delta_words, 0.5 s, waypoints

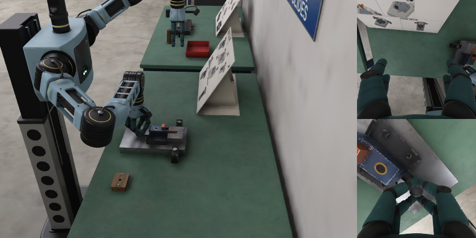R -167 792 1123, 0 100 0, -77 0 -64, 0, tips 20 -4 129, 19 6 131, -19 5 131, -19 -5 130. L -10 537 1453, 0 100 0, -2 0 -100, 112, tips 19 66 131, 19 -66 131, -19 -66 131, -19 66 131. Base. Camera 847, -1 55 84, 100 1 0

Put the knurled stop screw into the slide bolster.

R right 0 cw 65 open 1t499527481i500459464m500460464r500540465 L right 0 tipaway 0 B500500500
